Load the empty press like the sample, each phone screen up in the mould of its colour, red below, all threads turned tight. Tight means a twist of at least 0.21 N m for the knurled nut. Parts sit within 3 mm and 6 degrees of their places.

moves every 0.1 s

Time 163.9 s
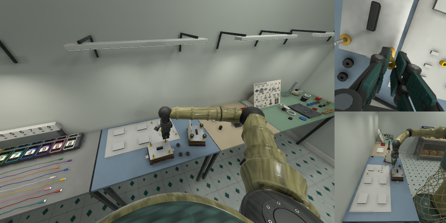C539 R498672387500600500470500595013e615602365

R499514500
R499513500
R500510500
R500506499
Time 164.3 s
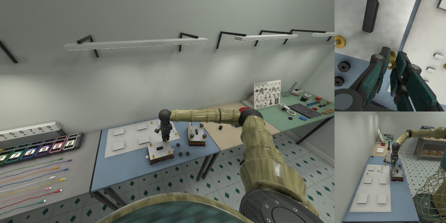C539 R498678387500600500470500595013e615605364

hold
hold
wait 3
R500501500
R500503501499500501500
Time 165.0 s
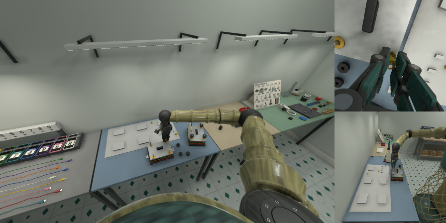C539 R498678387500600500470500595013e615605364

hold
R499500500
R498500500
R498500499
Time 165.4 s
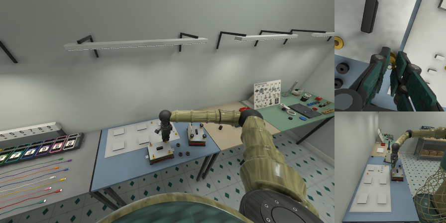C539 R497679387499600499470501595013e615605364

R500500498
hold
R500501500
hold
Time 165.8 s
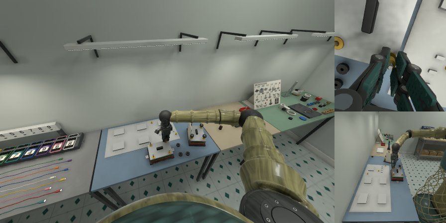C539 R497679387499600500470500595013e615605364

R500502500
R500503500
R500504500
R499504500
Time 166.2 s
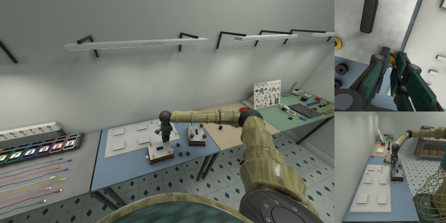C539 R498681387499600499470500595013e615606364

R499504499
R500503499500500500514
hold
hold
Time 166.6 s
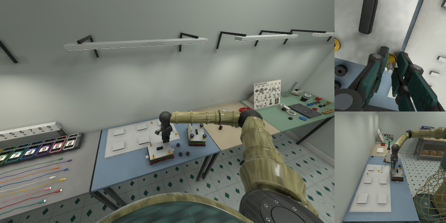C539 R498682387499600499470500595026e615606364

hold
hold
hold
R499492500
R500484501
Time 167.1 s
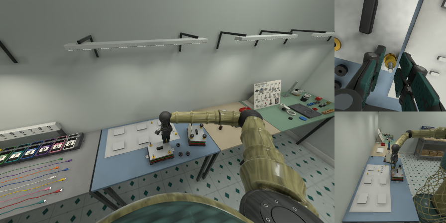C539 R497681387499600499470500595027e615606364

R503477504e503492500
R508476510e507492498
R517488522e509493496
R525504531500501499500e511496494
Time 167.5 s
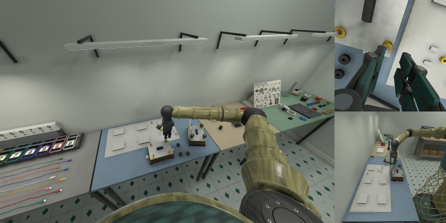C539 R502672393499600499470500595027e618602363

R526516534e511501493
R526524533e509505493
R524527531
R522525529
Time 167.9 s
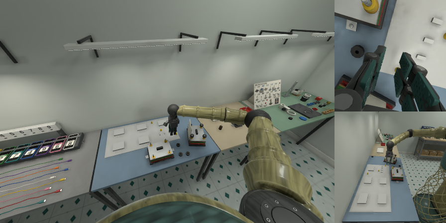C539 R513682407500600499471501596027e622603360

R519521525
R515517519
R511513514
R508508510
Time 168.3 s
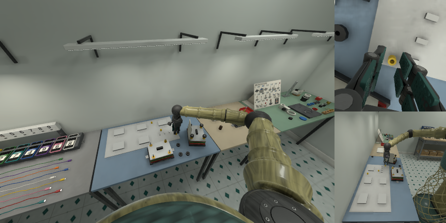C539 R520690416500600499471501596027e622605359

R504503505
R501501501
hold
hold
hold
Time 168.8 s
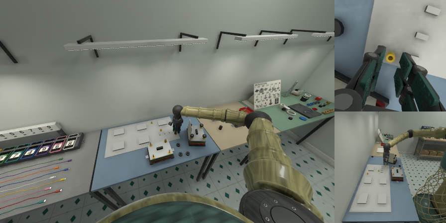C539 R521691418500600499471500596027e623605359

hold
hold
R499499499
hold
R499499500
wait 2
R500507500
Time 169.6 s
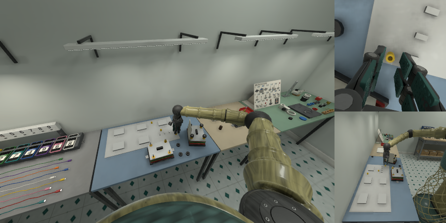C539 R521691418500600500471500596027e622605359

R500515500e498509499
R499516500e497510499
R499513499
R499507499
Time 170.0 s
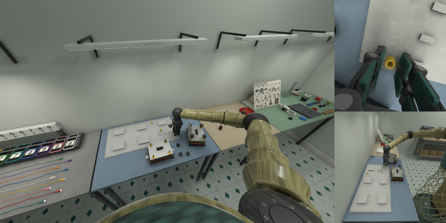C539 R521698418500600499471501596027e621608359

hold
hold
R500500500501499500473
hold
R500499500500500500500
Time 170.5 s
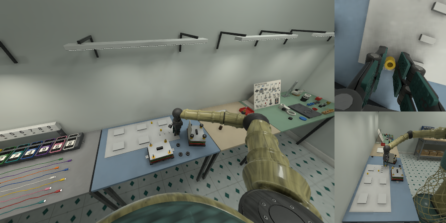C539 R521698418500600500470500595014e621608359

hold
hold
hold
R498492499
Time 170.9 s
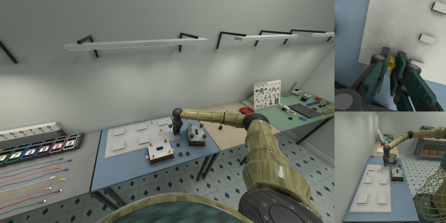C539 R521698418500600500470500596012e621608359

R496484497
R490479492
R482478486
R474477480e490498507
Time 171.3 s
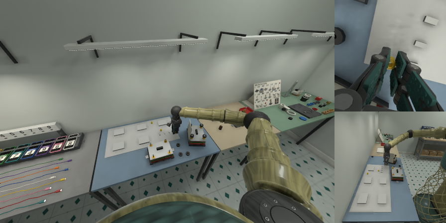C539 R517690415500600500470500596012e621605360

R468476476e488499508
R465476474e484498510
R464475474e482497511
R464475474e480497512
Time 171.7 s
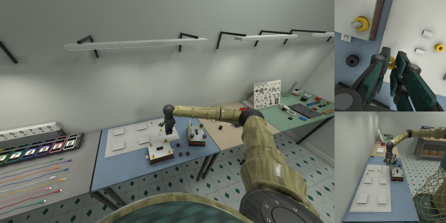C539 R502679404500600500470500596012e615604364

R465476473e480496512
R463479472e475498513
R462483472e472500513
R462490472e469502513
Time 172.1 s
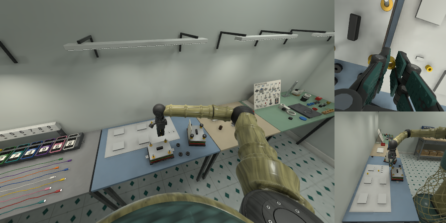C539 R486670391500600500470500596012e604603370

R464497473e470506511
R469501477e472506509
R475502481e477507506
R481502485
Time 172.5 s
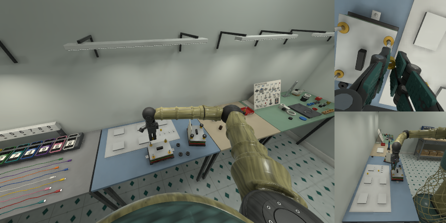C539 R472669381500600500470500595012e592605374

R487501490
R493500495
hold
hold
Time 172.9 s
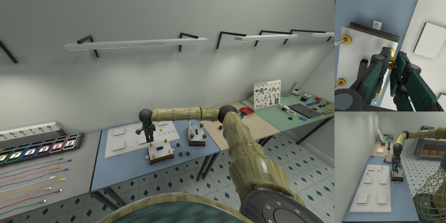C539 R469670378500600500470500595012e589606375

hold
hold
hold
R500504500
R500509499
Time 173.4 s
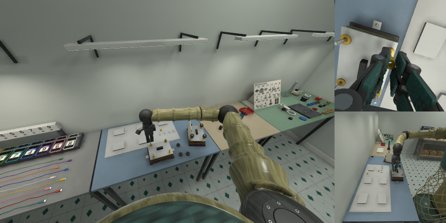C539 R469670378500600500470500596012e589607375

R500513499
R500514500
R500513500
R500511500
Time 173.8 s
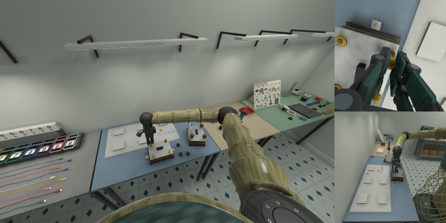C539 R469676378500600500470500596012e589609374

R500506500
hold
hold
R500500499
R500502500
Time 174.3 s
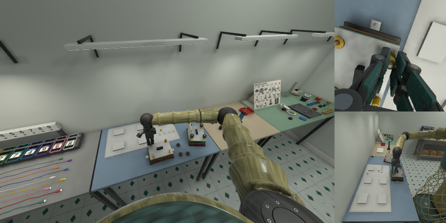C539 R469678378500600500470500596012e589609374

R501504500
R500503500
R499501501
R498500500e499505499
